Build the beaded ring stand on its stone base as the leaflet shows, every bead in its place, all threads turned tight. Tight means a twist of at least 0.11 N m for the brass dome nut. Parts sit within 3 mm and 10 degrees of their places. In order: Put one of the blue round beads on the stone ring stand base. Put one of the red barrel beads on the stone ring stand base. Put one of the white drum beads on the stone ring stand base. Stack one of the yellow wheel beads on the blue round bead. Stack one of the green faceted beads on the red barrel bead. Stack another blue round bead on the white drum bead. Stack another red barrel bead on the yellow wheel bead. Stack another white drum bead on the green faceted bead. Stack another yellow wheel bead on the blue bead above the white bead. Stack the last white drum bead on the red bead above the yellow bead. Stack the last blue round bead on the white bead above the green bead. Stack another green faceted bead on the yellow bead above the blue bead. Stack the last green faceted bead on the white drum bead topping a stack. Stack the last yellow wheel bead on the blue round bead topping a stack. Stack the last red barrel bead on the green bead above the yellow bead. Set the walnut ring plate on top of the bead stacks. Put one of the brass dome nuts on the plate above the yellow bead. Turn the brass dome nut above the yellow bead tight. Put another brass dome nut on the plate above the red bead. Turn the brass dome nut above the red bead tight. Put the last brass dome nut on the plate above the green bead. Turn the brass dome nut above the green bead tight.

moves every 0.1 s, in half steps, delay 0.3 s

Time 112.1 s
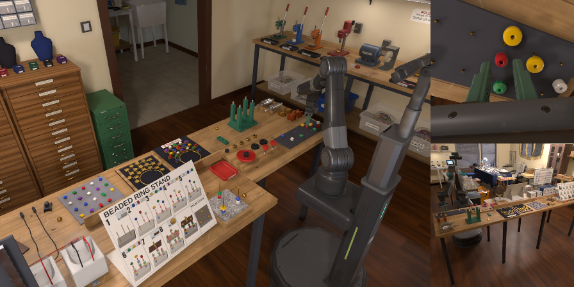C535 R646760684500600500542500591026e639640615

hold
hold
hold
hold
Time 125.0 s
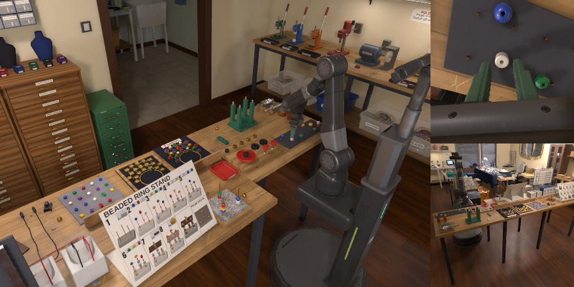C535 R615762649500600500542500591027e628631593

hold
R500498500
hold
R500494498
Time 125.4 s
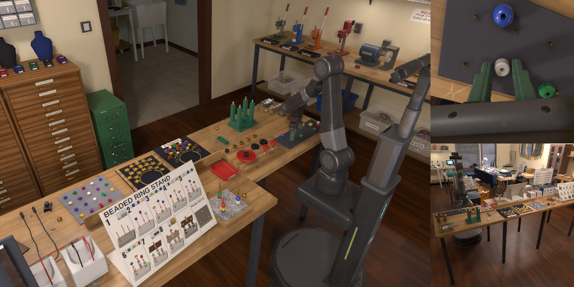C535 R615764649500600500542500591019e627632594

R498468496
R493440491
R470432463
R443438432
R429448414
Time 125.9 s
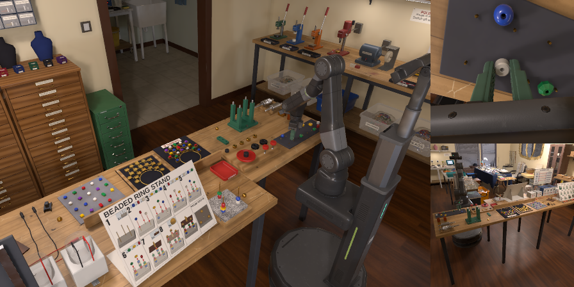C535 R615759649500600500542500591019e629629589

R425456410
R423458407
R421458407
R421458409
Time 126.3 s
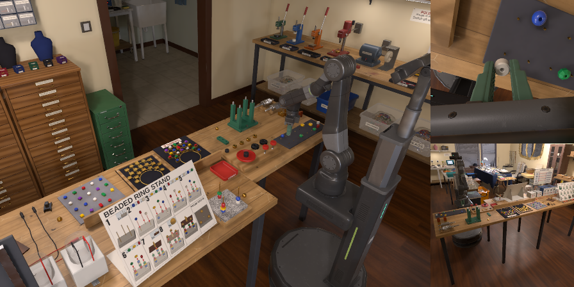C535 R602746634501600501542499591019e634625571

R421460409
R423460409
R421458409
R421458409
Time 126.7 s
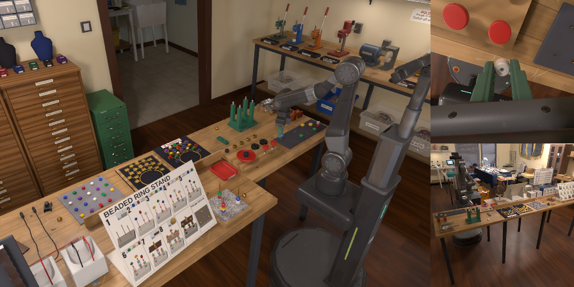C535 R583736611501600501542499591019e640624562

R421460409
R421460409
R421464407
R420474405
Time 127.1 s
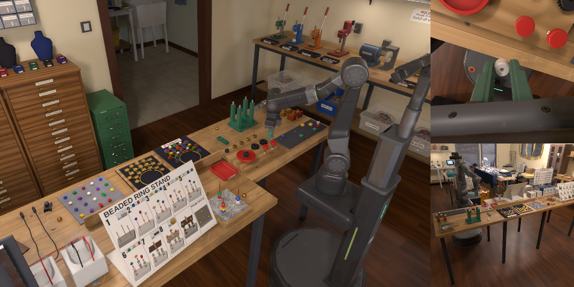C535 R568727593500600501542499591019e640624559

R418486405
R418502405
R418514405
R418520405
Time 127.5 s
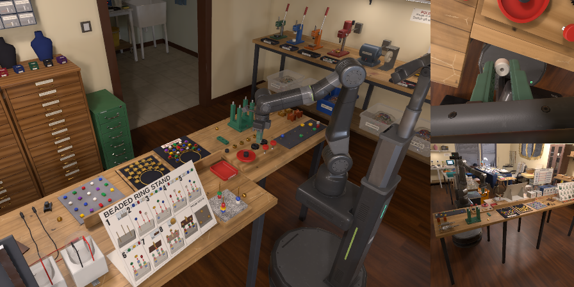C535 R550721573500600501542499591019e631624557

R418522405
R418522405
R417522407
R419524407
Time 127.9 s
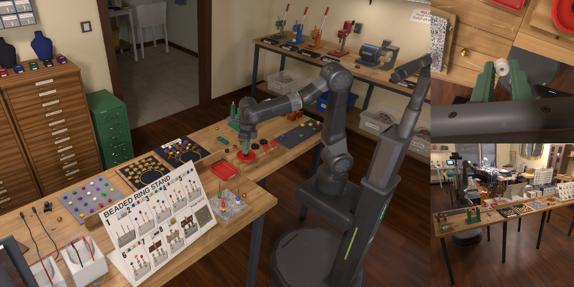C535 R532723551501600501542499591019e614629551

R423524409
R434520423
R450514442
R473508469
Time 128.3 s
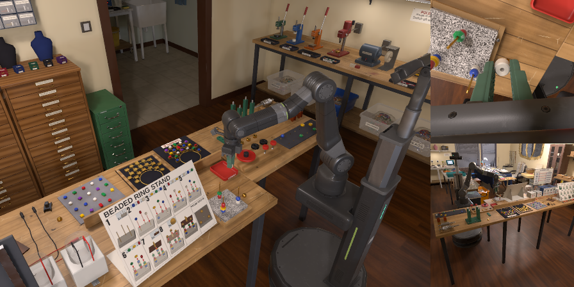C535 R514728530501600501542499591019e597637541

R493502491
hold
hold
hold
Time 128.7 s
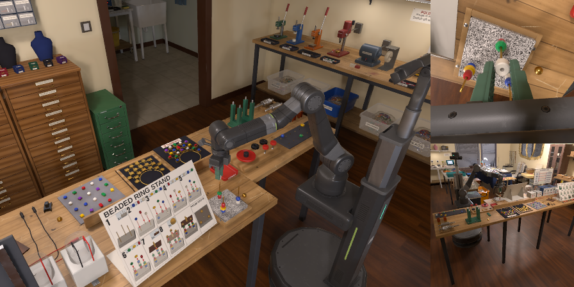C535 R505731520500600500542500591019e591641536

hold
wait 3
R508514501
R510526499
R508524497
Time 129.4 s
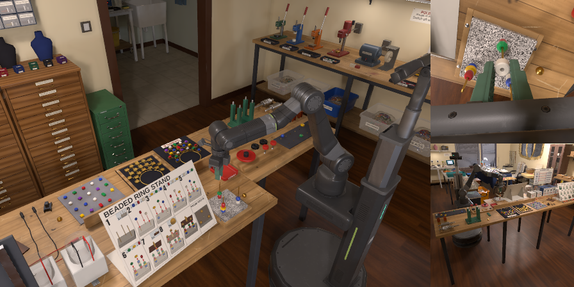C535 R505731520500600500542500591019e591641536

R504522498
R502540500
R502558502
R502558502
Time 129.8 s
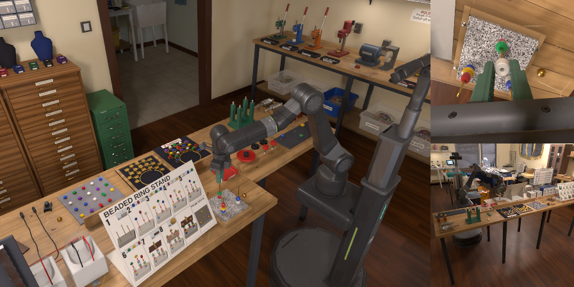C535 R506736519500600500542500591019e590642535

R502544502
R502524500
hold
hold
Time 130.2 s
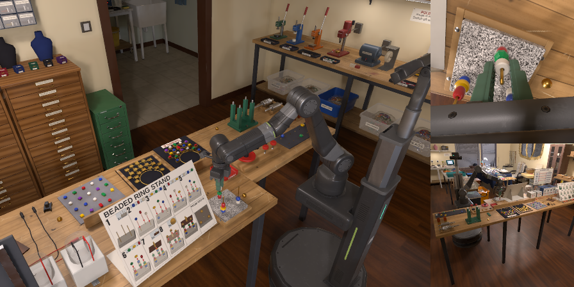C535 R506748519500600500542500591019e586645534

hold
hold
R502498502500500500510
R502498502500500500509
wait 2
R502494500
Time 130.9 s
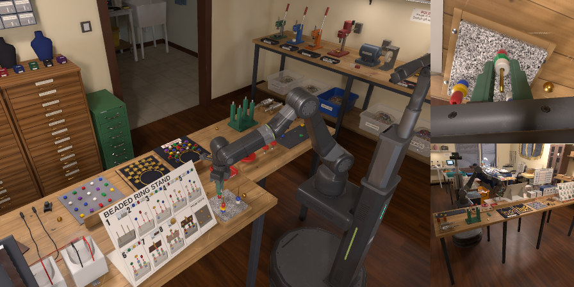C535 R506749520500600500542500591022e586645534

R502466500
R506436505500500500506
R524422525
R543424547
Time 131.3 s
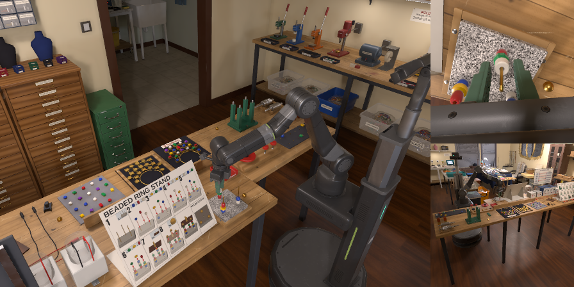C535 R506746519500600500542500591028e587645534

R565442571
R579466587
R585482593
R586486596
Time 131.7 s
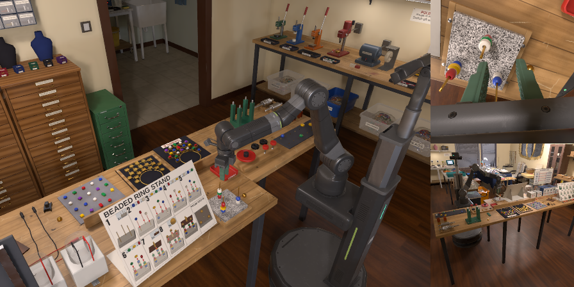C535 R517730532500600500542500591034e599636542

R586494596
R586504598
R584512597
R582516597
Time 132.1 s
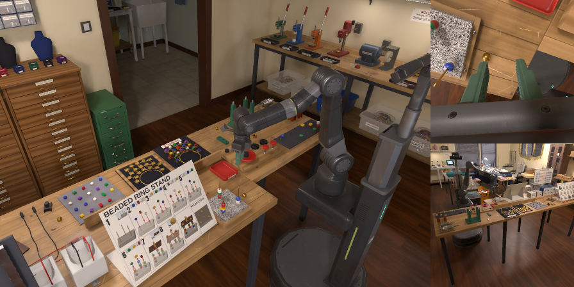C535 R534728550500600500542500591034e616628552

R582518599
R582520599
R584520597
R582520597
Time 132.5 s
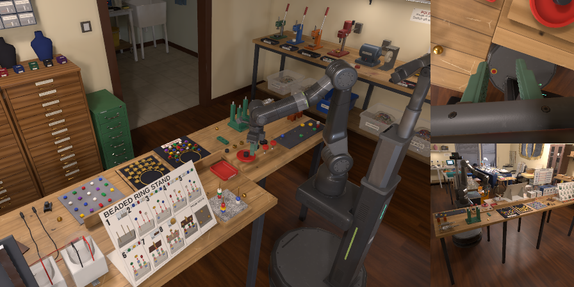C535 R554732575500600500542500591034e630625558

R582520599
R582520599
R582520599
R582520599
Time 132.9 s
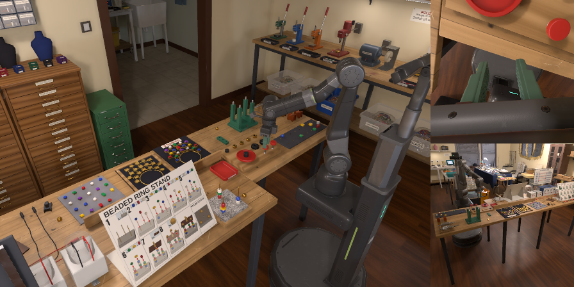C535 R570736593500600499542501591034e638624560

R582520599
R582520599
R582520599
R582520599
